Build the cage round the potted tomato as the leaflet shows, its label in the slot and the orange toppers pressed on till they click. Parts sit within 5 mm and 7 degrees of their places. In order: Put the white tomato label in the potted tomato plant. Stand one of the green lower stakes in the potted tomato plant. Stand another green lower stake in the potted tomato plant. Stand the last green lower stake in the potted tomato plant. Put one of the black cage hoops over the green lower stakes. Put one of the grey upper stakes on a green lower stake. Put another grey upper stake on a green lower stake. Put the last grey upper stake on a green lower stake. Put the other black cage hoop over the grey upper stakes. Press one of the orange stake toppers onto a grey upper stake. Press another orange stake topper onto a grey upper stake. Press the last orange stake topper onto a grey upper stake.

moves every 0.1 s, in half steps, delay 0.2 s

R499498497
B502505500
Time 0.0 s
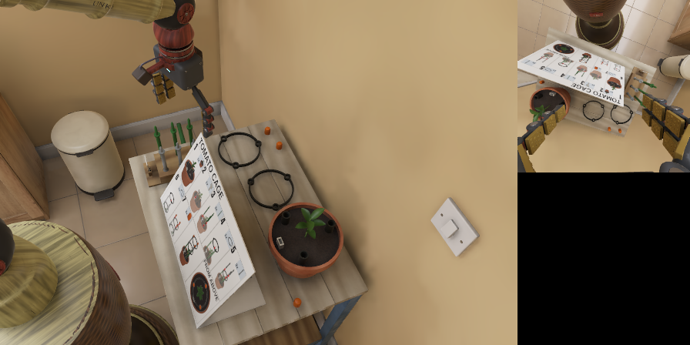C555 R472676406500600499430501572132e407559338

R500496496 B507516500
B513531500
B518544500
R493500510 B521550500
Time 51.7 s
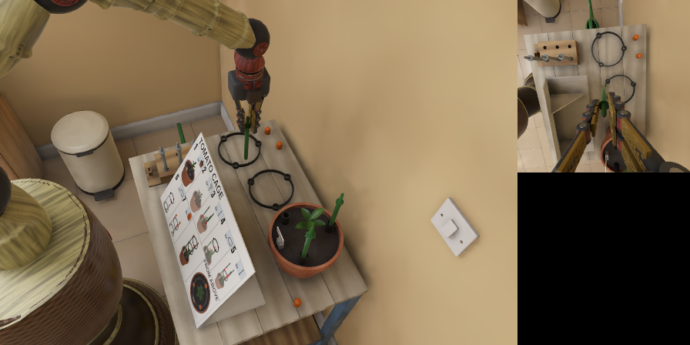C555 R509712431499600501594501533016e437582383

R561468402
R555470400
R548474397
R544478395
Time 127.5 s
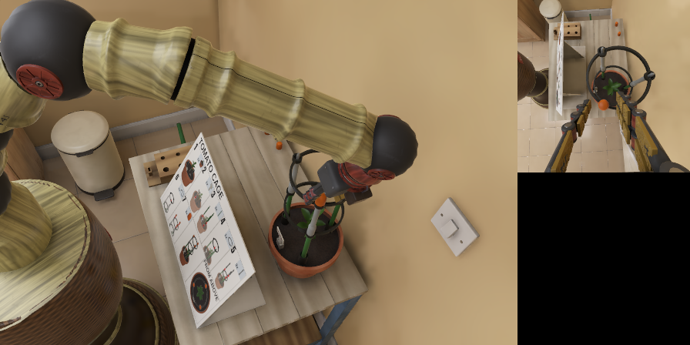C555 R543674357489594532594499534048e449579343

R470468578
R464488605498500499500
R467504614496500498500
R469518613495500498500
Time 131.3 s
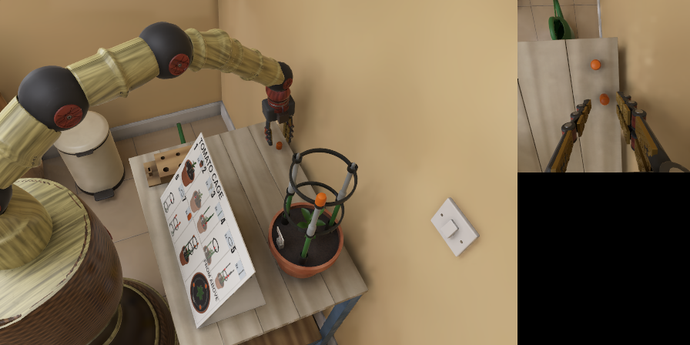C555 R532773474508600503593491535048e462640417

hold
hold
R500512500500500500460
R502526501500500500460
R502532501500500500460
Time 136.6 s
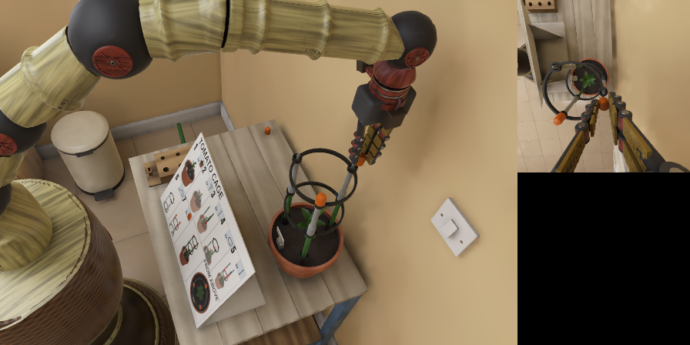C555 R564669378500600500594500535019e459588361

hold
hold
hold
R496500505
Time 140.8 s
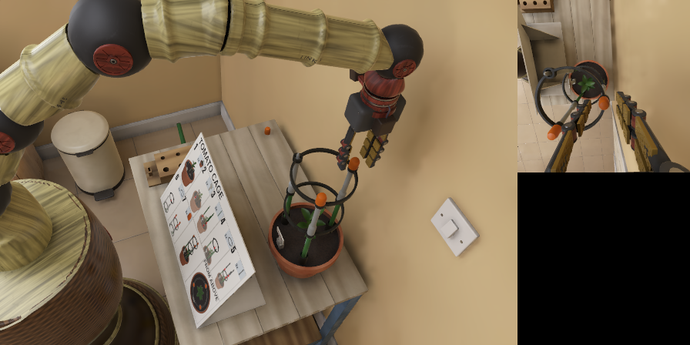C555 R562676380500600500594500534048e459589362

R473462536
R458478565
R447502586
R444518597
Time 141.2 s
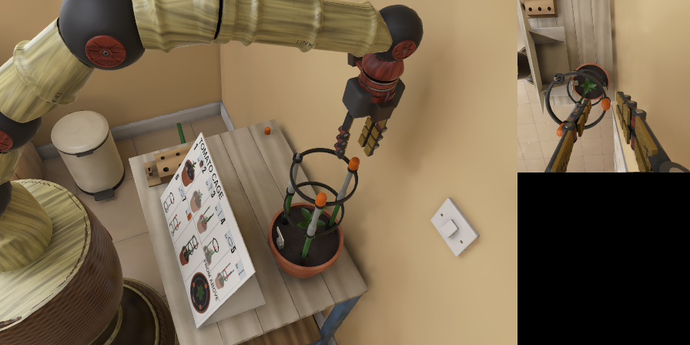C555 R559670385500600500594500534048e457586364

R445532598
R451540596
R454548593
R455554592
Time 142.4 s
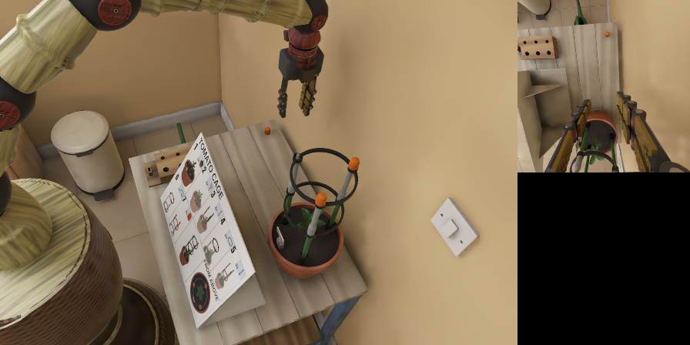C555 R534704442500600499594500534048e450593391

R477580575
R478582574
R481586572
R482588571
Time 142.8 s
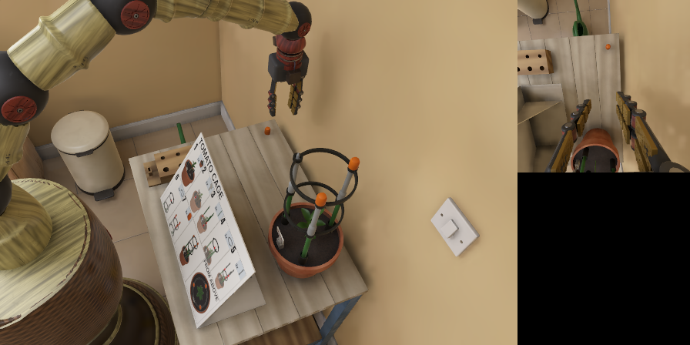C555 R529721458500600499594500534048e453603402

R485588568
R486590566
R487592564
R488594562
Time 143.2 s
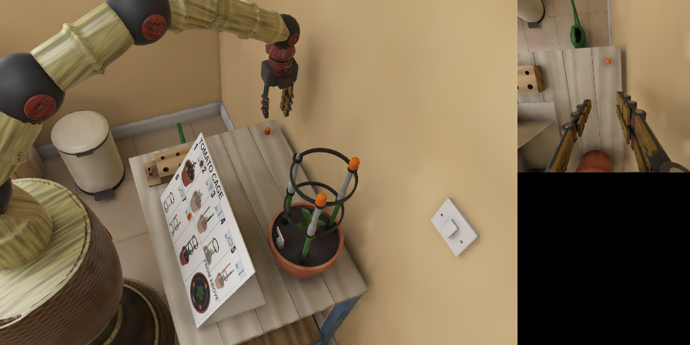C555 R526739472500600499594500534048e456618413

R491594559
R494594558
R496588549
R497580536
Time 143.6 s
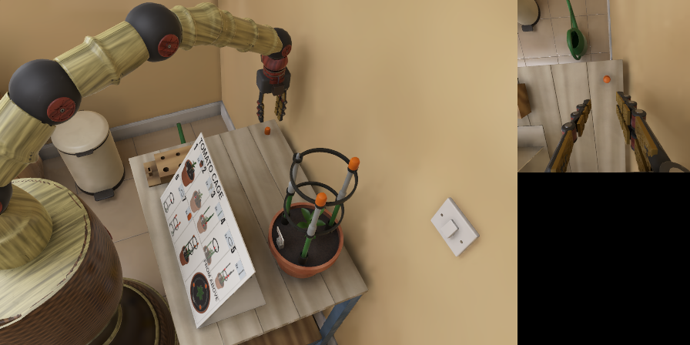C555 R524759485500600499594500534048e457637422

R500558520503500499500
R500540504
R502516496
R500504496
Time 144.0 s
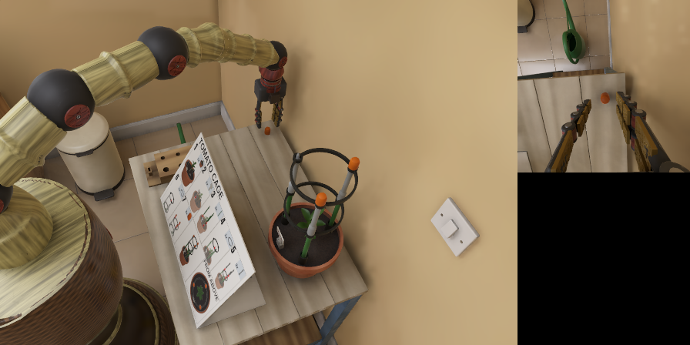C555 R524773491500600499594500534048e458650426

hold
hold
hold
hold
R500496496
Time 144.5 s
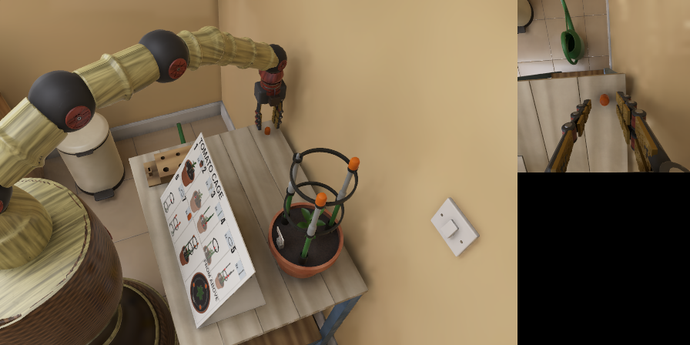C555 R524774490500600500594500534048e458651426

R502496495
R503496493
hold
hold
hold
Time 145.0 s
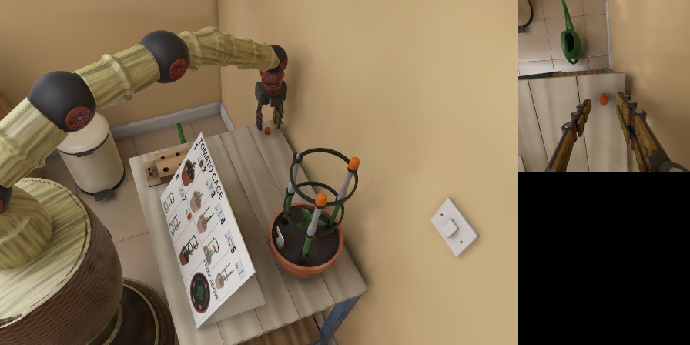C555 R524774490500600500594500534048e459651425

R498510499500500500460
R500524500500500500460
R499532497500500500460
R501524498
R499512497502500501460
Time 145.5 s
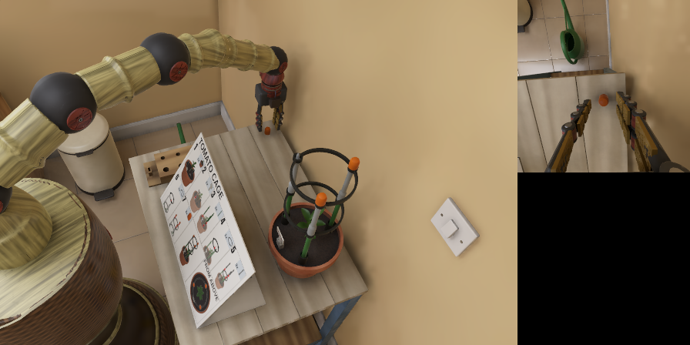C555 R524778490500600499594500534047e459656426

R497502497502500501462
hold
hold
hold
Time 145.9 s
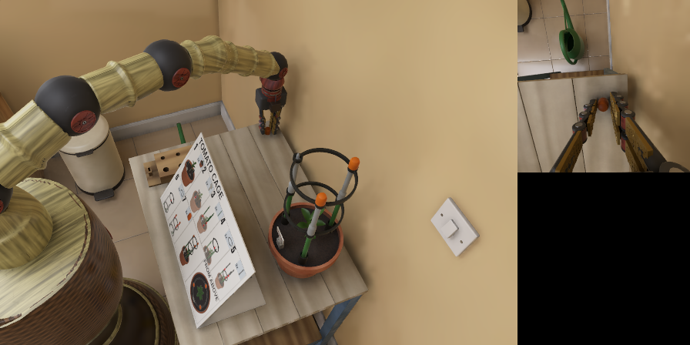C555 R524781490500600500594500534020e459657426

hold
hold
R499492497
R497480497
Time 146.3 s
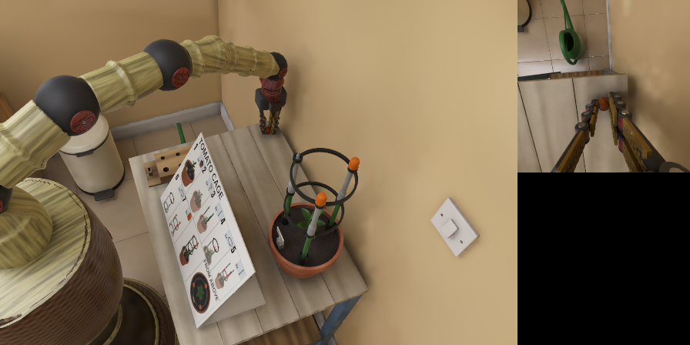C555 R524781490500600500594500534019e459657426

R496464494
R495434482
R495410467
R497392453
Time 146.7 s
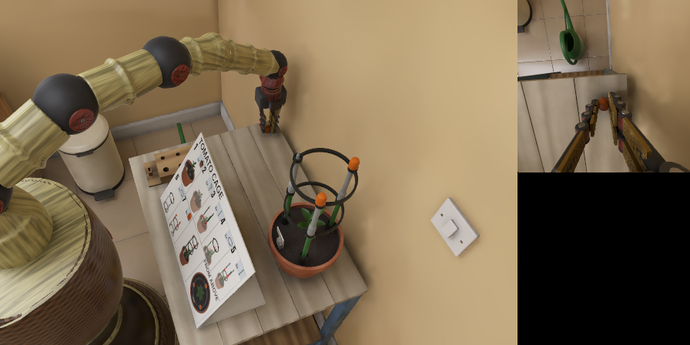C555 R524778490500600500594500534019e459654426

R498392440
R501394435
R503396429497500501500
R504398427
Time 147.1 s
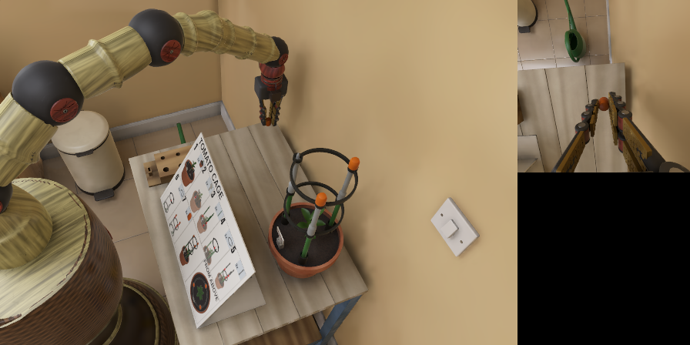C555 R523756480501600501594499534019e456628418

R503398425
R504402421
R505402419
R506404417
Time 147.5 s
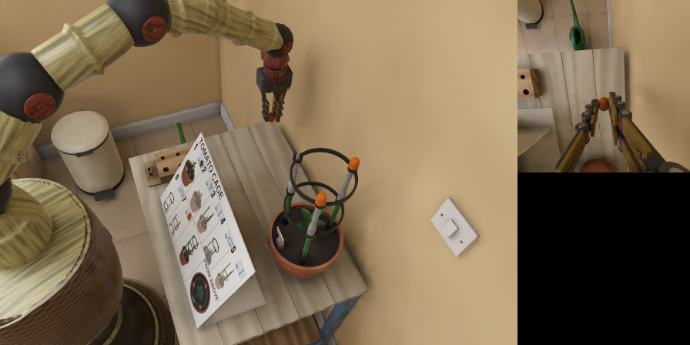C555 R524737466501600501594499534019e453609407

R506404417
R505408415
R506408413
R507410411
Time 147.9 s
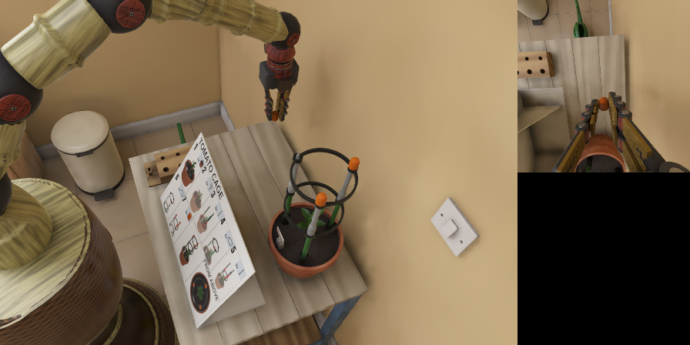C555 R526718450501600501594499534019e449595395

R509410412
R509414410
R508416407
R509418406
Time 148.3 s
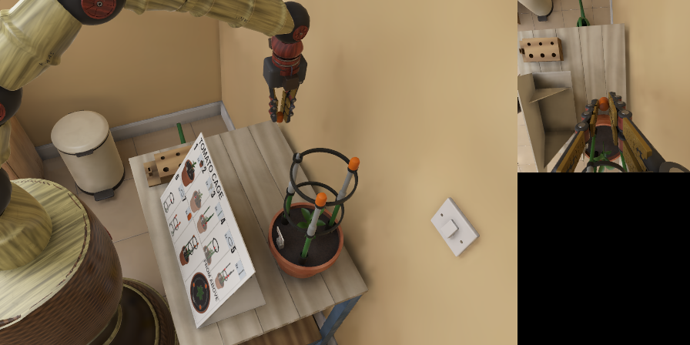C555 R527701433500600501594499534019e443584384

R508418403
R508422403
R509424401
R512428398
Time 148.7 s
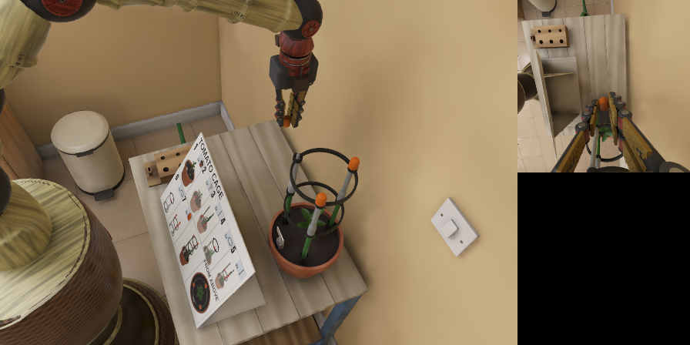C555 R529685414500600501594499534019e438576373

R513434396
R513448403
R509462416
R504484441
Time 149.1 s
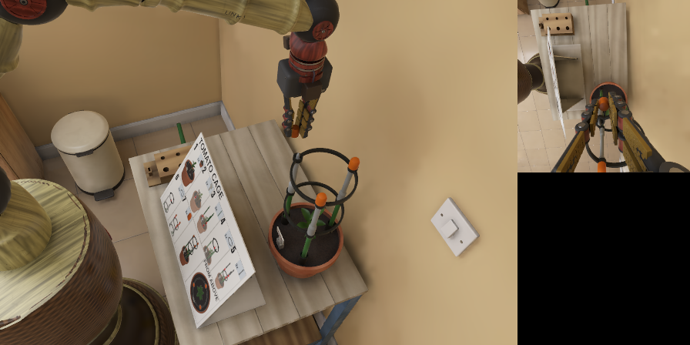C555 R532673397500600501594500534019e435573366

R503500464
hold
hold
R496496498
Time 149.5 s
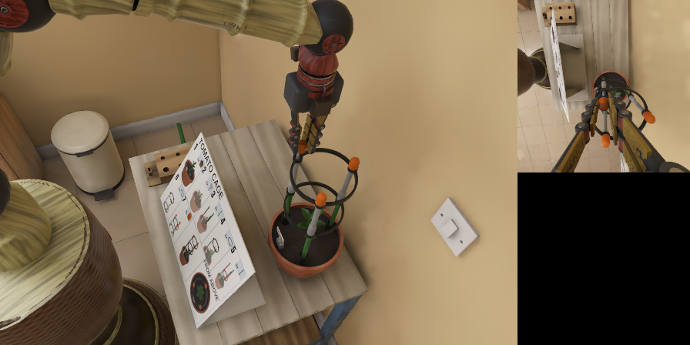C555 R534670383500600500594500534019e435572361

hold
R496496498
hold
hold
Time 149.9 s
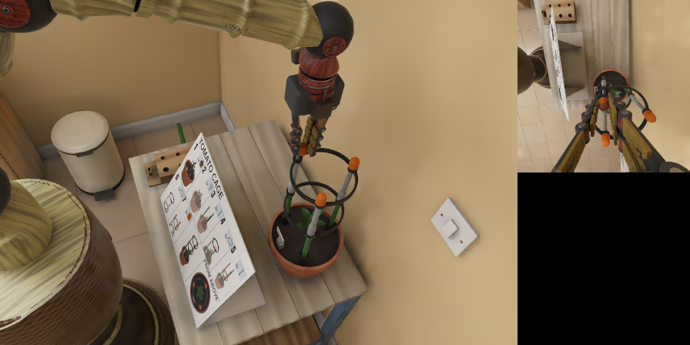C555 R534670383500600500594500534019e435571361

R494498504
R494496504
hold
hold
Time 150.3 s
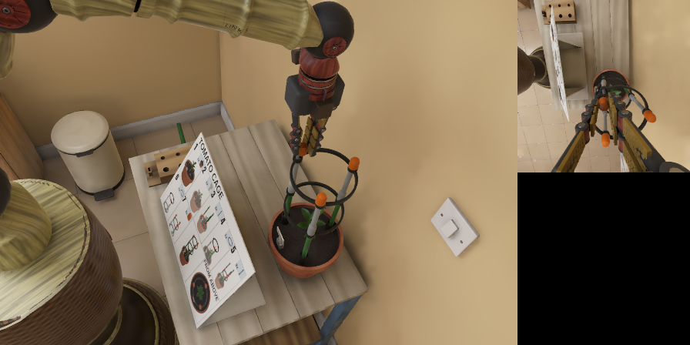C555 R534670383500600500594500534019e434571361

hold
R495500506
R494506513
R494516513
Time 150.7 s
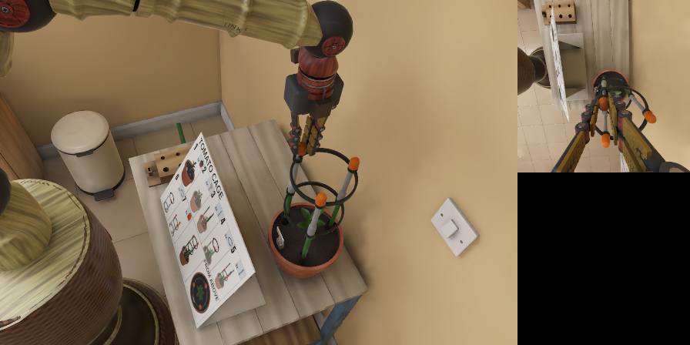C555 R534670384500600500594500534019e434571361

R493524510
R496526505
R497524501
R496518498
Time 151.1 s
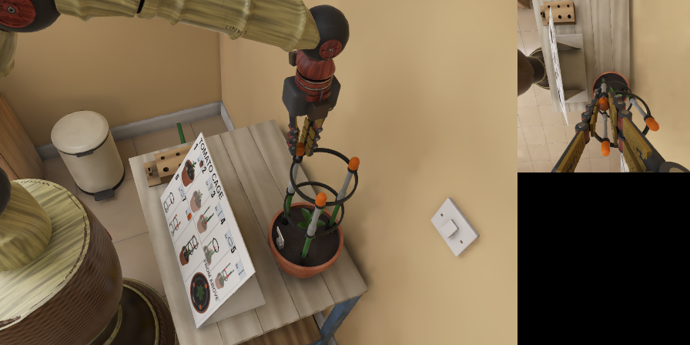C555 R533675386500600500594500534019e436572362

R496514500
R497512501
R496516500
R496522500
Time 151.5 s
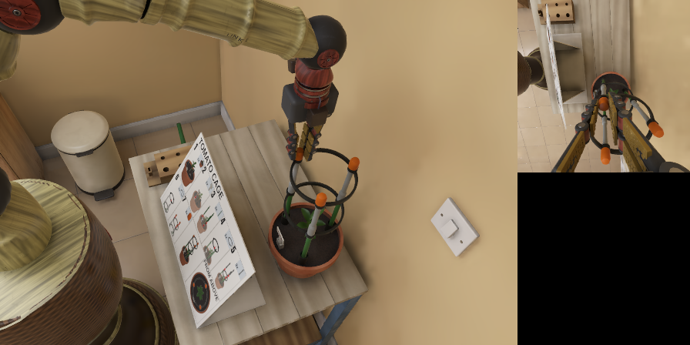C555 R533678386500600500594500534019e436573362

R496528498
R496528498
R496526498
R496522498
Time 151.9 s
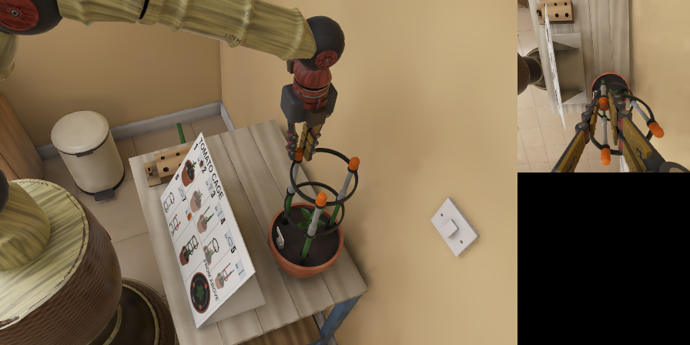C555 R533678386501600500594499534019e437573363

R496516498
R495510498
R495506498
R495504498
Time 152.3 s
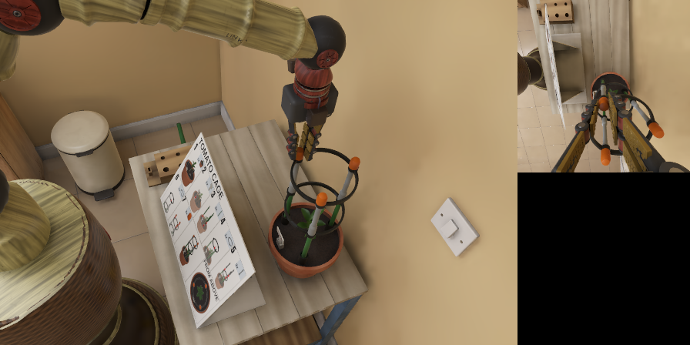C555 R533678386500600500594500534019e437574363

hold
hold
R496496498500500500500
hold
hold
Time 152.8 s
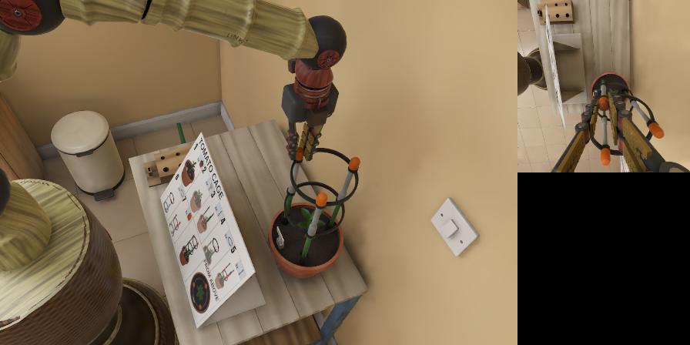C555 R533678386500600500594500534019e437573363

R496496500
hold
R496496500500500500525
hold
hold
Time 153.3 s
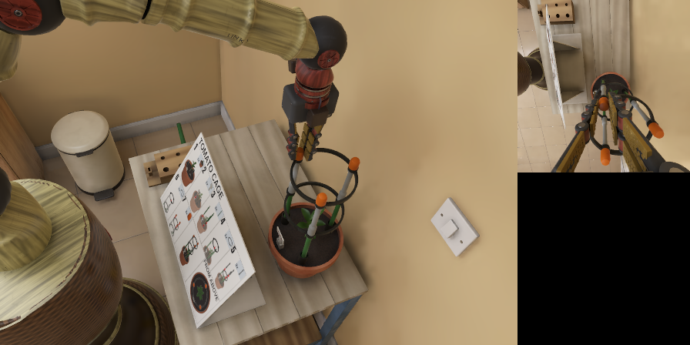C555 R533678386500600500594500534019e436573362

hold
hold
hold
hold
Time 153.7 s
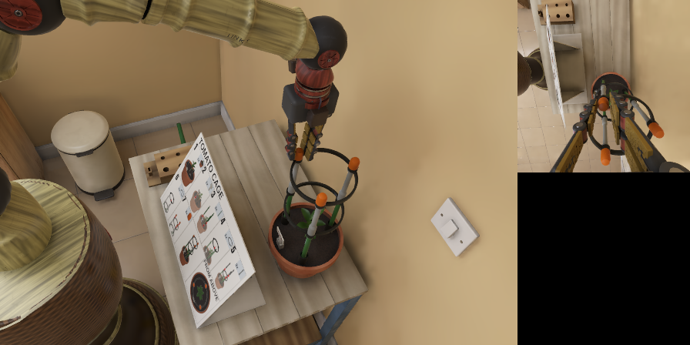C555 R533678386500600500594500534031e436573362

hold
hold
R496488500
R494476499498498499500
R490452498
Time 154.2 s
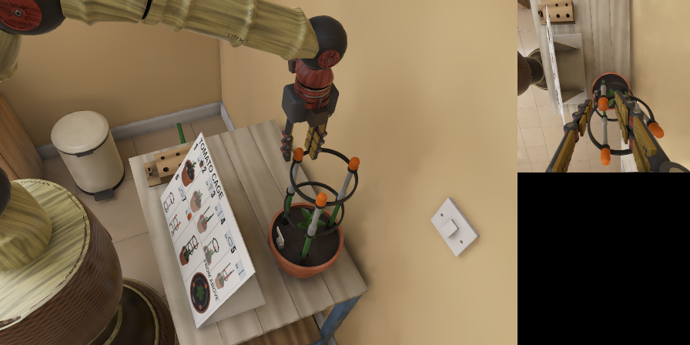C555 R533678386500600500594500534044e436573362

R480436496
R461432489
R439442484
R423456481
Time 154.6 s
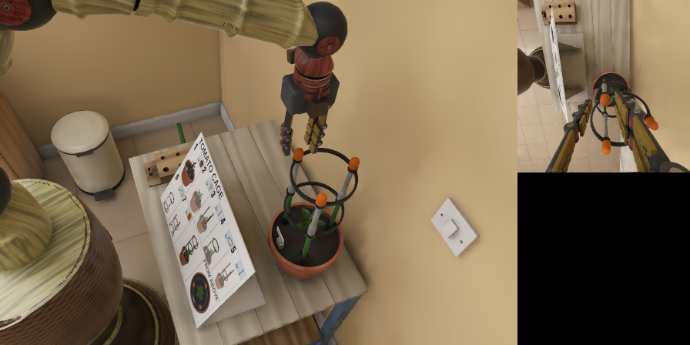C555 R531669386500600500594500535044e430569361

R419466481
R419478479
R425484482
R443492486
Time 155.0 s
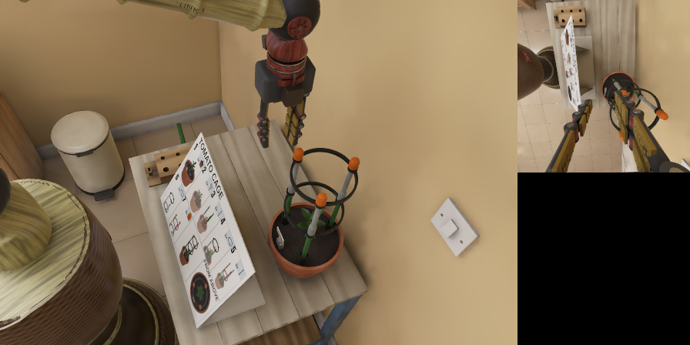C555 R516661382501600500594499535044e415563357

R462494492
R482496496
hold
hold
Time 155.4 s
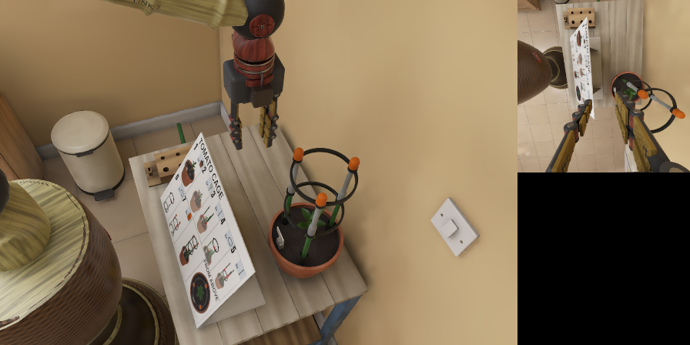C555 R506659379500600500594500535044e408561356

hold
hold
R495496496
hold
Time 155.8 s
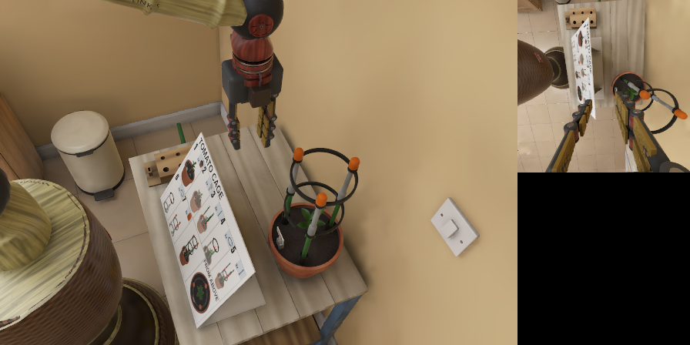C555 R506659379500600500594500535044e408561356

hold
hold
hold
hold
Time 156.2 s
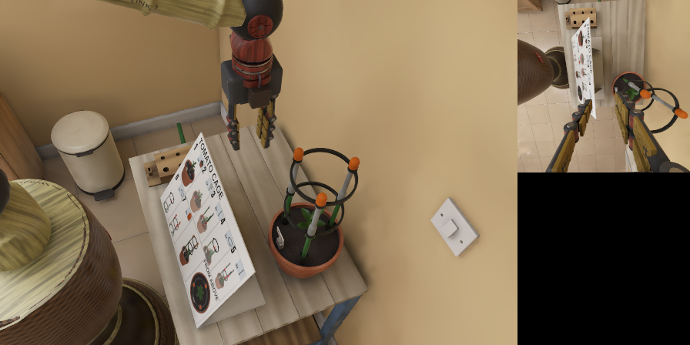C555 R506659379500600500594500535044e408561356

hold
hold
hold
hold
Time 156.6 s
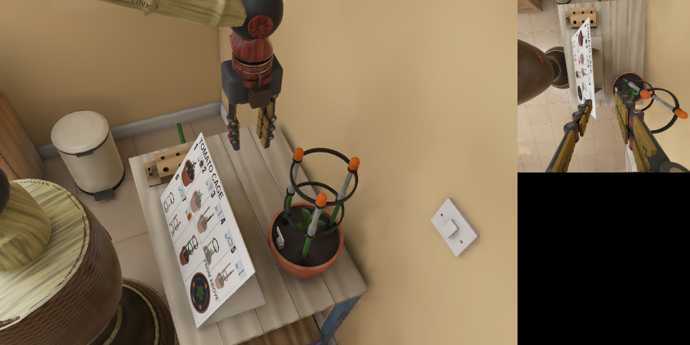C555 R506659379500600500594500535044e408561356

hold
hold
hold
hold
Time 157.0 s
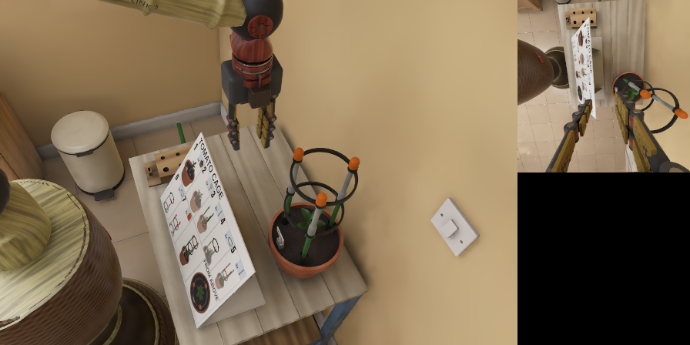C555 R506659379500600500594500535044e408561356

done
